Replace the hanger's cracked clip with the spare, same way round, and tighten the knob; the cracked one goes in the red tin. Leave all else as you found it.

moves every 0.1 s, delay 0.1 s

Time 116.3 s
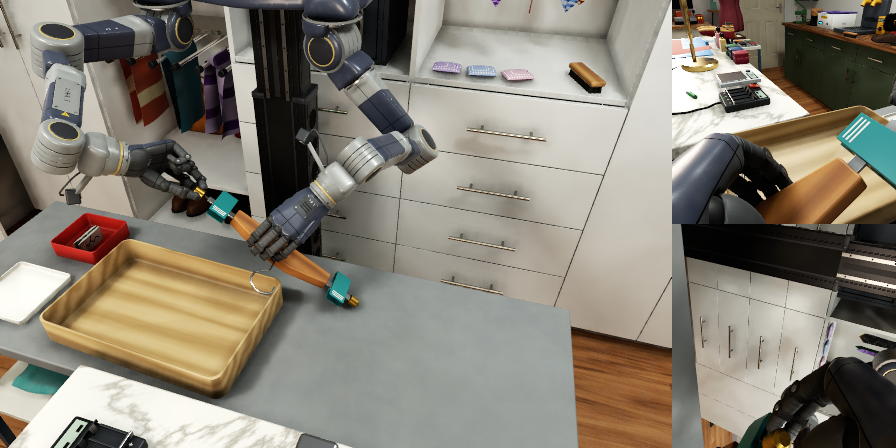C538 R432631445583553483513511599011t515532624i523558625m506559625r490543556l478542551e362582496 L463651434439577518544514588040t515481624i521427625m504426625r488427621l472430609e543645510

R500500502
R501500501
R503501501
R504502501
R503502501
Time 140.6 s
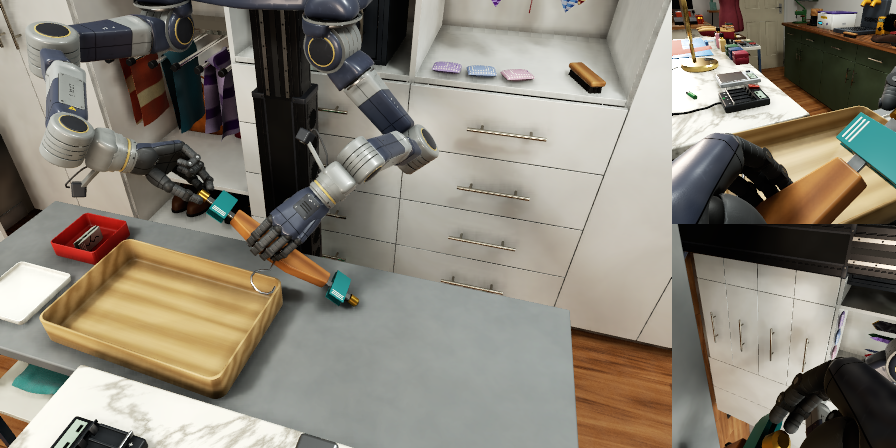C538 R434632444579557477519513597025t515527624i524567625m506567625r490540566l478539560e360582497 L463651434439577518544514588040t516481624i521427626m504426625r488427622l473431609e544645509

Lt502460486r501505499
hold
Rt500503500i500498500m500498500
R499500501501500500500t500504500i500496500m500496500
R498500500501499500500t500504500
Rt500504500i500496500m500496500
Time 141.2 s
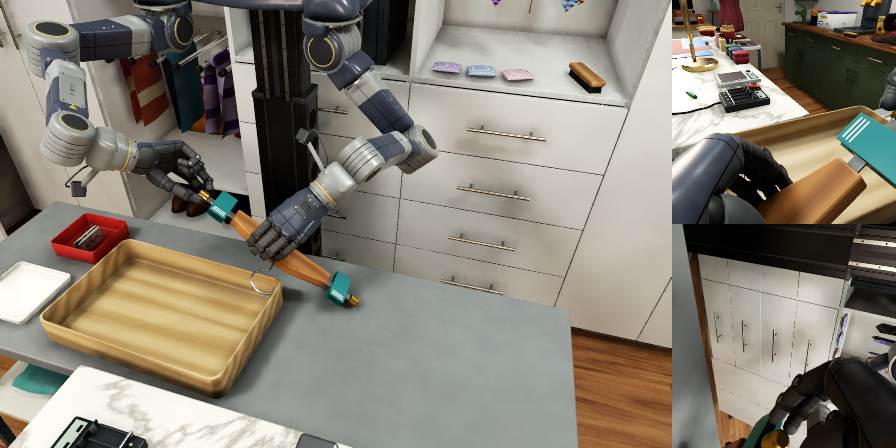C538 R434632444578557477518514597021t515529624i524565625m506565625r490540566l478539560e360582497 L462651434439577518544514588040t516481624i521427626m504426625r488427621l473431609e544645509

Rt500504500i500496500m500496500
Rt500504500i500496500m500496500
R499499502501501500500t500502500i500500499m500500499
R499499501508506498500t501508497i499498499m500498498r500500498l500500498
R499500501517513495500t501515495i499495498m500495497r500500497l501500497
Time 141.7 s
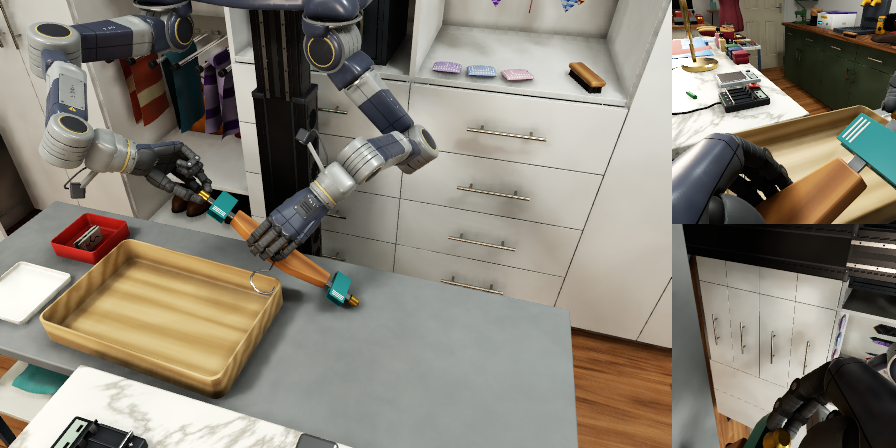C538 R434632444579558478518513597014t515532625i524560625m506561625r490540566l478539560e360582497 L463651434439577518545514588040t516481624i521427626m504426625r488427621l473431609e544645509

R499500502528521491500t502515494i499493498m500493497
R499499502538527489500t502514495i499493498m500492497r500500497l501501497
R499499502542530488500r500500497e478523515
R499499502542531488500l500500498
R499499502542531488500r500500497l500500498
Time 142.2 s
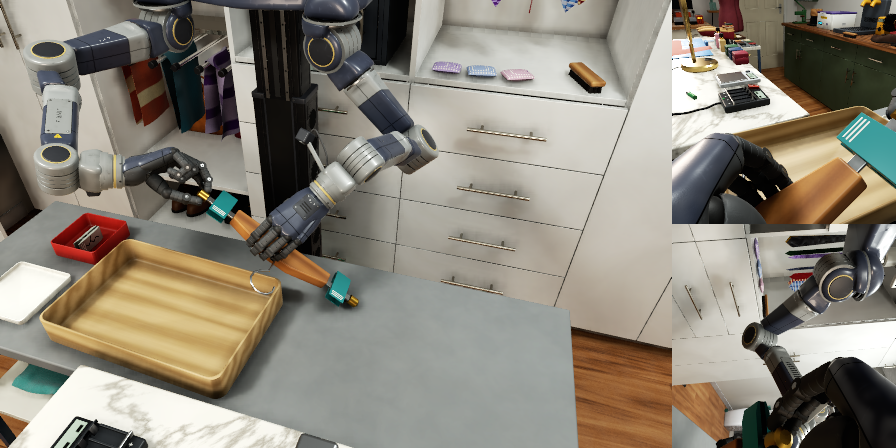C538 R434632444579558478553456573011t515535623i523560625m507561624r490540562l479540555e353593501 L462651434439577518545514588040t516481624i521427626m504426625r488427621l473431609e544645509

R499498502542531488500
R499499502542531488500r500501497l500501498e472509530
R499499501542531488500
R499499501542531488500
R499499502542531488500r500501499l500501499
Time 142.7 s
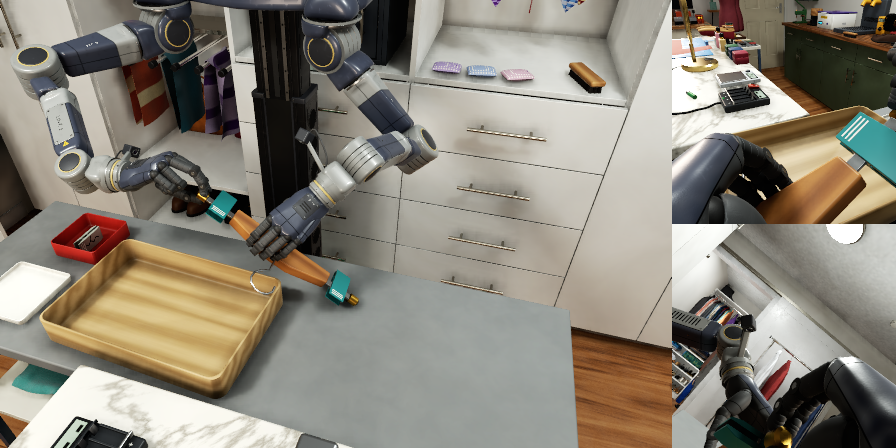C538 R434632444579557479554418481011t515535624i523559625m507561624r490541558l479540553e338600516 L462651434439577518544514588040t516481624i521427626m504426625r488427621l473431609e544645509

R500499501541531489500 Lt501460486i499521494l501500500
R500499501540530489500
R500500503540529490500m499492497r499501499l500501499
R499501502539528490500e507530505
R499501501539528490500e513519490
